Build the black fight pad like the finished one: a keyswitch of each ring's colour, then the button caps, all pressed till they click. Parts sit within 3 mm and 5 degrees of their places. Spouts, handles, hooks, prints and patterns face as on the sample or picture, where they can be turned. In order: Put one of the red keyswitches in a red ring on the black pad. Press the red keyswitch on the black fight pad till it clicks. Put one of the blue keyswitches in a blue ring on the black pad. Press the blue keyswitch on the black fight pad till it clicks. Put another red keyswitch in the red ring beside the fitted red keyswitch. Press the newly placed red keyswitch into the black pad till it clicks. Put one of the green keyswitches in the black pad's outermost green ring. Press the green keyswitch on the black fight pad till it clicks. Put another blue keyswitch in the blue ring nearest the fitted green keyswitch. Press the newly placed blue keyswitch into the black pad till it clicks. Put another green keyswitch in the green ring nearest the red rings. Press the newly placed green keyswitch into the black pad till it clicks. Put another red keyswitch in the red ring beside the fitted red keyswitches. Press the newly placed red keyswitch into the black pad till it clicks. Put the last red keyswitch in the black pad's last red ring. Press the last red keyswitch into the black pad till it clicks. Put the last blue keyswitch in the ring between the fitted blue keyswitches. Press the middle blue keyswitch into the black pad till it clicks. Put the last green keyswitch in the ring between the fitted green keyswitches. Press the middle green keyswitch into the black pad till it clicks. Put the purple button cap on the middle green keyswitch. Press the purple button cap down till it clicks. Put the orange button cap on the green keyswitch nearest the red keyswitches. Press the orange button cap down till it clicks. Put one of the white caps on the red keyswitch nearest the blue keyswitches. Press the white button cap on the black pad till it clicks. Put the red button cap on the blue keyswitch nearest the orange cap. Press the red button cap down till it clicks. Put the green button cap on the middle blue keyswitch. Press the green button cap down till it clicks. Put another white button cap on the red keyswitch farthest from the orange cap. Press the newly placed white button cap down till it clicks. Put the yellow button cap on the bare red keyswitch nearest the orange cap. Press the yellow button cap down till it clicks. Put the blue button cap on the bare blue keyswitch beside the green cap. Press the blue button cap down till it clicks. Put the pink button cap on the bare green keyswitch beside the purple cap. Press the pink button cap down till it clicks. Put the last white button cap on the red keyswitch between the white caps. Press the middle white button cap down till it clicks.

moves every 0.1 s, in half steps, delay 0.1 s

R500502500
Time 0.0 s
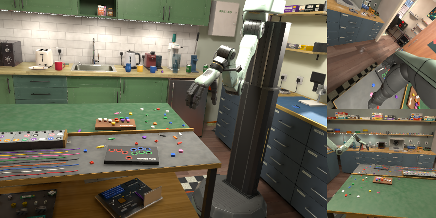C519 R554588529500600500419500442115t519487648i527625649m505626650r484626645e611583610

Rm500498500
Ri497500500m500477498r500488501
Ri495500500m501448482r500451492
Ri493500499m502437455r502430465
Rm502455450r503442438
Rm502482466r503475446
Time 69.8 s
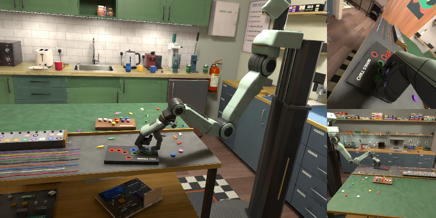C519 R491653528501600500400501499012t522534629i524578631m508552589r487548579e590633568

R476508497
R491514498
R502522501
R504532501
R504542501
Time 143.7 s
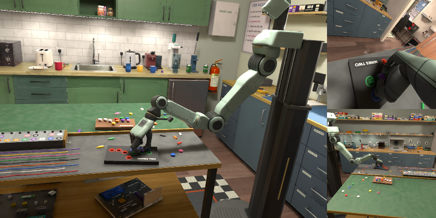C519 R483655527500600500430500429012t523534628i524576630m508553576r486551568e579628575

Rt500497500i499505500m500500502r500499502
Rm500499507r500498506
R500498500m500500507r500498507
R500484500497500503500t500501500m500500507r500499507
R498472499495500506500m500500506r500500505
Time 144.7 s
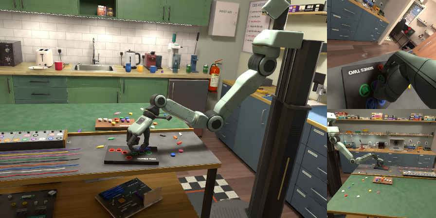C519 R479651523496600495430494429018t523531629i523582630m508553589r486549579e577626574

R503530503
R502542501
R502550501
R500550500500500500500t500497504
Rt500496506
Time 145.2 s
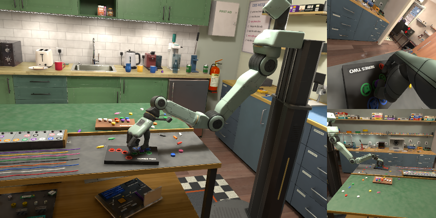C519 R480653523495600495430493429015t522534624i523582630m508553589r486549579e578627574

Rt500495507
Rt500495508
R497542497t500494508
R497516497t500494509
R496490502498502499500t500493508
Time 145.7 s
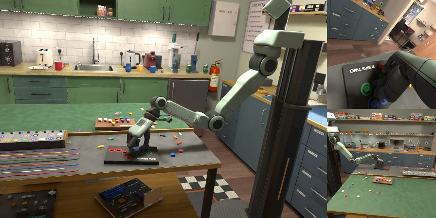C519 R480653523495600496430493429015t522533626i523582630m508553589r486549579e577627573

R501484530497508500500t500493507
R510488565499516502500
R517492590500522500500t500501499
R518498598500526500500t500504495
R515504601501526498500
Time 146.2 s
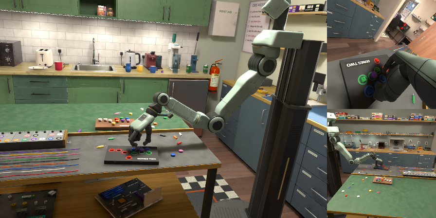C519 R482649538495600496421494439021t522528633i523582630m508553589r486549579e583632580

R515506601503526497500
R514502603503526497500
R516502604501526498500
R517502602501526498500
R515504601503526497500
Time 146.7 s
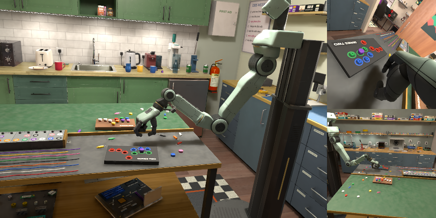C519 R486649566495600498408495460018t522530629i523582630m508553589r486549579e591637589

R514502600503526497500
R514502603503528497500
R516502604501526498500
R517502602500526497500
R515504601501526496500
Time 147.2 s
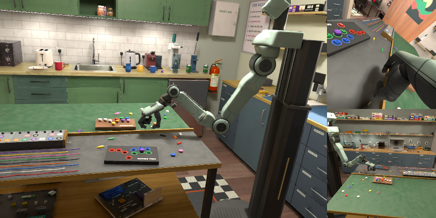C519 R491649594497600499401497484018t522530629i523582630m508553589r486549579e595639597

R514502600503526497500
R515502601501526498500
R515502601501526498500
R515502598501526498500
R513504594501524498500
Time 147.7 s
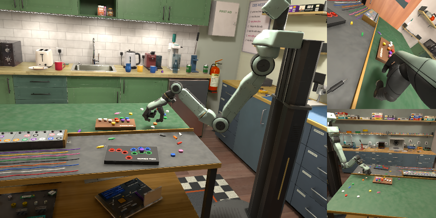C519 R495649622498600499400499509018t522530629i523582630m508553589r486549579e597639604

R511514576501520498500
R508526555501516498500
R505532531501510498500
R502530510501506498500
R499520502
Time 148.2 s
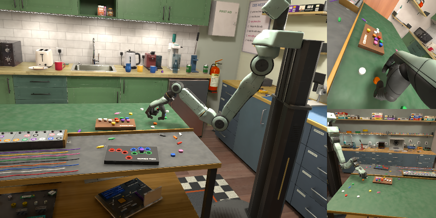C519 R498654637500600499403500524018t522530629i523582630m508553589r486549579e599639607

R500512500
R500508500
hold
hold
hold
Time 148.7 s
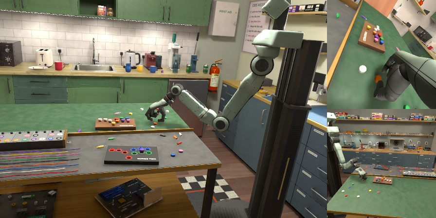C519 R497657637500600500403500525018t522530629i523582630m508553589r486549579e599639606

R500516500
R500530500i500499500
R500530500t500503500i501495501
R500522500t500504500i501495500
R500514500t500504500i501495500
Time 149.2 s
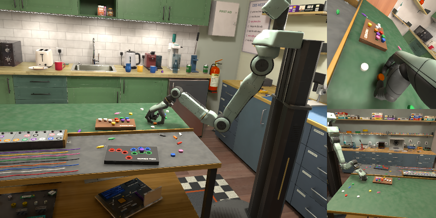C519 R497662637500600500403500525013t522533629i524578631m508553589r486549579e601640606

Rt500503500i500495500
Rt500502500
Rt500498499i499500500
Rt500501498i500499499m500500499r500500498
Rt501503498i501497498m500500496r500500496
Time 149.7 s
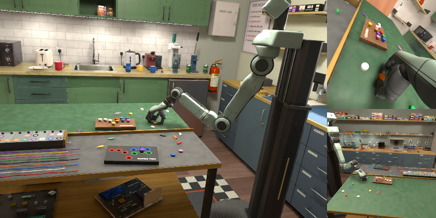C519 R497662637500600500403500525011t522534628i524575630m508553589r486549579e601640606

hold
Rt500504499i500496499m500500496r500500497
R501500498m500500496r500500497
R501484498m500500496r500500497
R498464496i501495499m500500496r500501497
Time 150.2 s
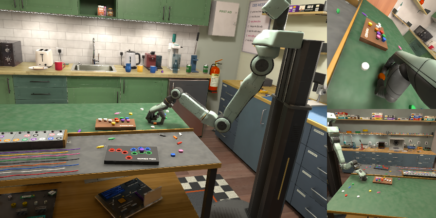C519 R498661637500600500403500525009t522536628i524575630m508553582r486549573e601640606

R494446471500502500500m500500496r500501497
R488440441500504500500
R483460413500504500500m500500497r500501497
R480486398500504500500
R481500391500504500500t500504499i500495498m500501498r500501498
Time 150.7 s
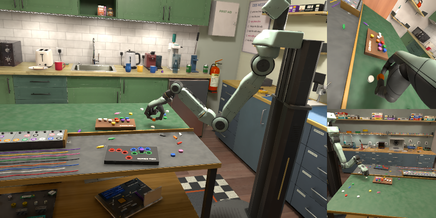C519 R494649620499600500404499528008t522536628i524574630m508553577r486550569e596639600

R480502389498504499500
R478502391498504499500
R478502391500504500500
R481504391500504500500
R481502391500504500500
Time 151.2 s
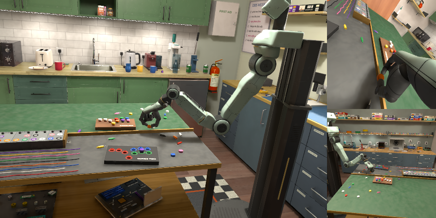C519 R489649590500600500405500532009t522536629i524574630m508554576r486551568e592637589

R478502391499504502500
R478502391499506502500
R480502392500506500500
R480502392500504500500
R478502391500504500500
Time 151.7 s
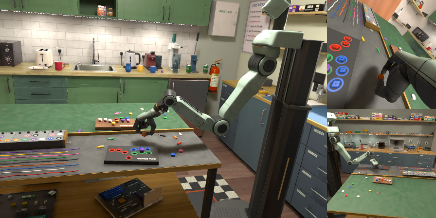C519 R483649560500600501407500537009t522536629i524574630m508554576r486551568e586633575

R478502391500504500500
R481502394497504500500
R482502396497504500500
R483500410499504502500
R487502427
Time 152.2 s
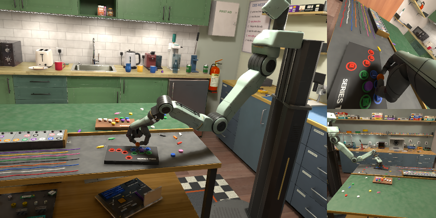C519 R477649531500600500409500541009t522536629i524574630m508554576r486551568e578623560

R491508450
R495512472
R496512489500502500500
R500512497
R500508500
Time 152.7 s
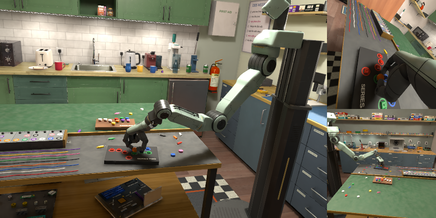C519 R476652524500600501409500542009t522536629i524574630m508554576r486551568e577620556

R500508500
hold
hold
R500504500
hold
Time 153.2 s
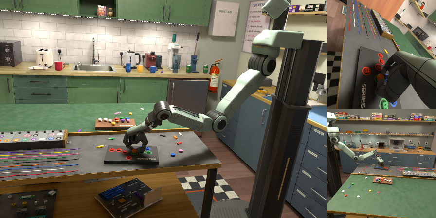C519 R476653524500600500409500542009t522536629i524574630m508554576r486551568e577620556

hold
hold
R499500502492500488500
R497496503489500477500
R496496502492500482500
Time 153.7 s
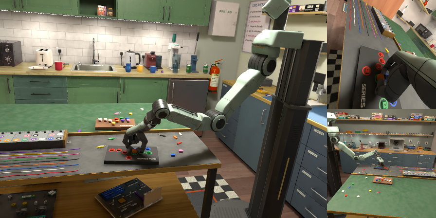C519 R476652524509600496410510542008t522536629i524574631m508554576r486551568e573617557

R499502502
R500506500
R500508500
R500508500
R500508500
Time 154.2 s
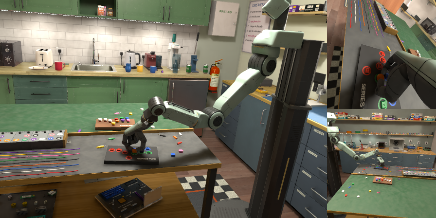C519 R476653524512599495410513542009t522536629i524574630m508554576r486551568e572616557

hold
hold
Rt500502500i500497499
Rt500500501i500499500
Rt500499500i500501500
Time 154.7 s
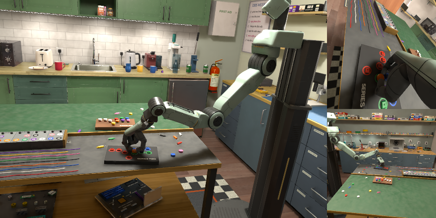C519 R476653524511599494410513542009t522536629i524574631m508554576r486551568e572616557

hold
Rt500498500i500502500
Rt500498500i500502500
Rt500494502i499506500m500500501r500500501
Rt500495500i499506500m500499506r500498505
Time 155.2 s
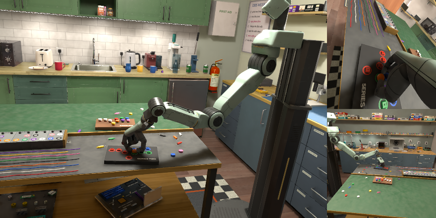C519 R476653524512599495410513542014t522533629i523577631m508554576r486551568e572616557

Rt500498500m500498509r500499506
Rm500498509r500499507
R500494500503500505500m499500507r500499506
R503484500508500515500r500499505
R495484503510498522500m500501503
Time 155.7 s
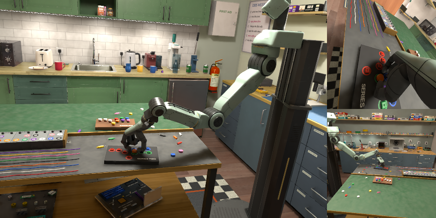C519 R476652524506600497410507542017t522530629i523582631m508552588r486548578e574618556

R472492510510498525500
R467504514508500518500r500500501
R482514508
R495520503
R503526500
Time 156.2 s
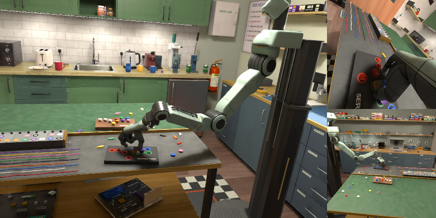C519 R470652526494600503409493541017t521531628i523582631m508553590r486548580e576619557

R504538501
R502550501t501499502
R500552503
Rt502497504
hold
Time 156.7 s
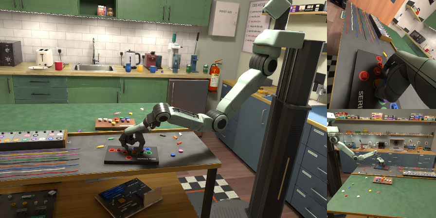C519 R471653525494600501409494541014t521534624i523582631m508553590r486548580e576620557

Rt503495506
Rt503494508
R495528506
R493498505t504493509
R500484521t503493508
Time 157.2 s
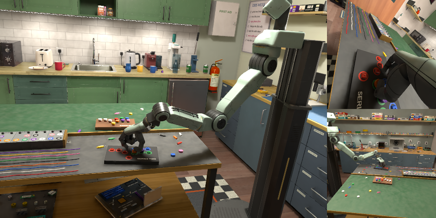C519 R471652526495600502409494541017t523531629i523582631m508553590r486548580e575619557

R512484550503502503500t502494506
R524490582500504503500t500497502
R529496600t498503497
R529502607500502497500t498505495
R527506606500504497500
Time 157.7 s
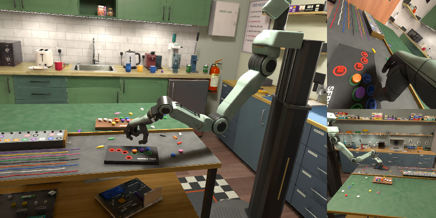C519 R476649548494600502410494543019t523529631i523582631m508553590r486548580e582628568

R527504606t499502498
R529502607501502498500
R529502607501504498500
R527504606500504497500
R528504604500504497500
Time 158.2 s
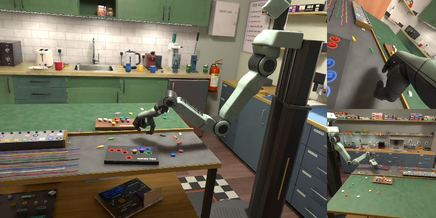C519 R484649577495600502411495546017t522531629i523582631m508553590r486548580e590636581

R528502604
R527502606501502498500
R529502607501504498500
R527504606
R527504606500504497500
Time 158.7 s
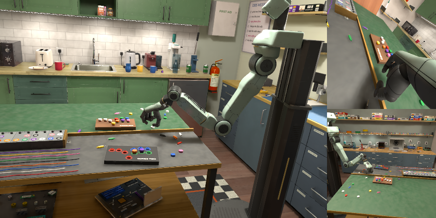C519 R492649606496600502412496548017t522531629i523582631m508553590r486548580e596639593

R528502604
R530502606500504500500
R529502607500504500500
R527502606
R527502606501502498500
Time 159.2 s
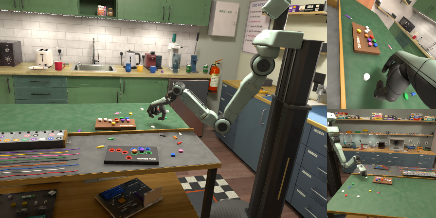C519 R500649635497600501414497551017t522531629i523582631m508553590r486548580e600640603

R529502607501504498500
R529502607501504498500
R528502604500504497500
R528502604
R527502606500504500500
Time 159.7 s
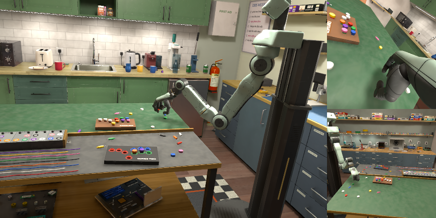C519 R508649665499600500415499553017t522531629i523582631m508553590r486548580e600638614

R527502606
R528502604501504498500
R528502604
R527500603500504500500
R526508592
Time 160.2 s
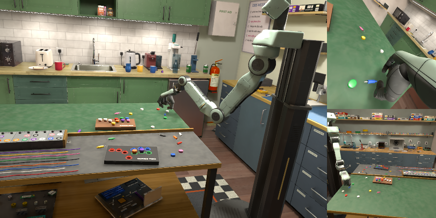C519 R516649694500600500417500555017t522531629i523582631m508553590r486548580e599633628

R522520575
R513526549501502498500
R506530524
R500526506
R500520500
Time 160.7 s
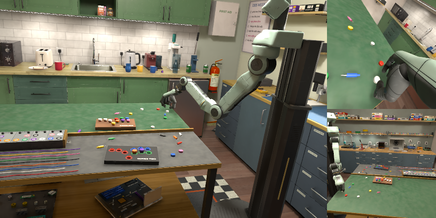C519 R519656705500600499417501556017t522531629i523582631m508553590r486548580e600631633

R500510500
hold
hold
hold
R498518499
R500530500t500501500i500498500
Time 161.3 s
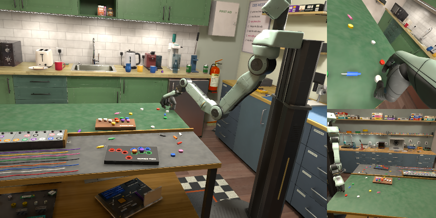C519 R519657706500600500418500557017t522531629i523582631m508553590r486548580e600632633

R501530498t500504500i501495500
R501522498t500504500i501495500
R500512500t500504500i501495500
R500506500i500495500
Rt500501500i500498500
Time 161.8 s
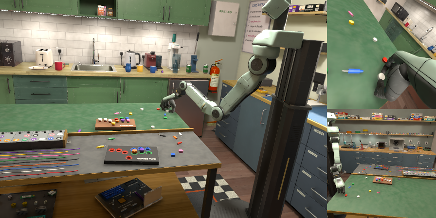C519 R519662705500600500418500557010t522535629i524576630m508553590r486548580e601633632

R501506498500500500500t500499499i500499499m500500499r500500499
Rt501502498i501497498m500500496r500500497
R500506500r500500496
Rt500504499i500496499m500500496r500500496
Rm500500496r500500497
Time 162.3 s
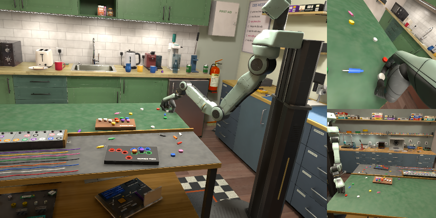C519 R519662705500600500418500557009t523536628i524575629m508553586r486548576e601633631

R500500500m500500496r500500497
R500486500m500500496r500501497
R498468496500498500500i501496499m500500496r500501497
R491446476500494500500m500500496r500501497
R487438451500488500500
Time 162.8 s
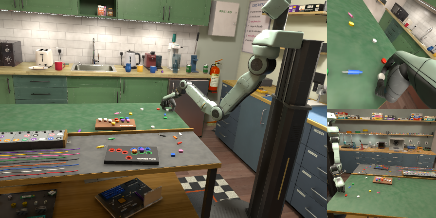C519 R519657705500600500417500556009t522536628i524575630m508553579r486549571e600632632

R478456425500484500500m500501497r500501497
R471482406498484499500
R468498397498482499500
R468502397500482500500r500501499
R469502399500482500500
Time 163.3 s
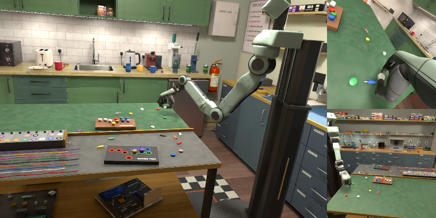C519 R512649682500600501410500543009t522536628i524575630m508554576r486551568e599635623

R469502399497482500500
R469502399497482500500
R469502399498482499500
R469504399498482499500
R469504399499482502500
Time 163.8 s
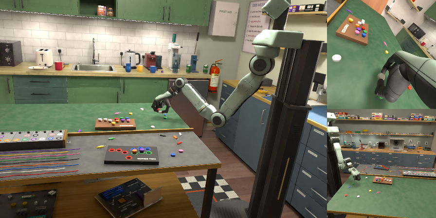C519 R503649654500600501404500527009t522536628i524575630m508554576r486551567e597637613

R469502401499482502500
R469502401497482500500
R469502399497482500500
R469502399500482500500
R469502399500482500500
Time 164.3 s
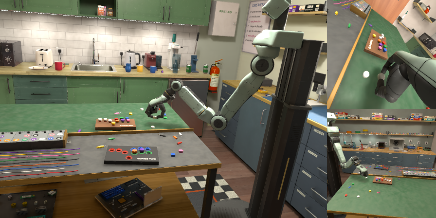C519 R495649626500600500401500510009t522536628i524575630m508554576r486551567e595638604

R469502399499482502500
R468502400499482502500
R469502401499482502500
R471502400497482500500
R469502399498482499500
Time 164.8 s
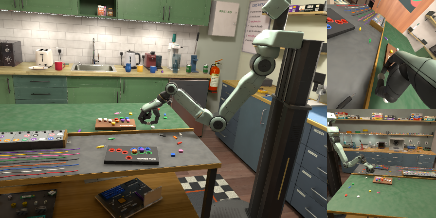C519 R486649598500600501400500493009t522536628i524575630m508554576r486551567e589636596

R469500399500482500500
R471502400499482502500
R471502400499482502500
R471502400499482502500
R469500399499482502500
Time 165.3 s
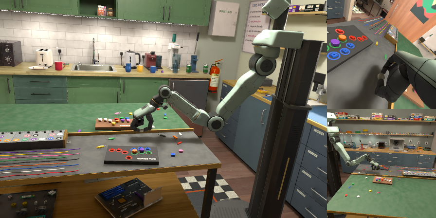C519 R477649570500600501403501476009t522536628i524575630m508554576r486551567e581631586

R469500399499482502500
R469502401499482502500
R469502401499482502500
R469502401499482502500
R471502406499484502500
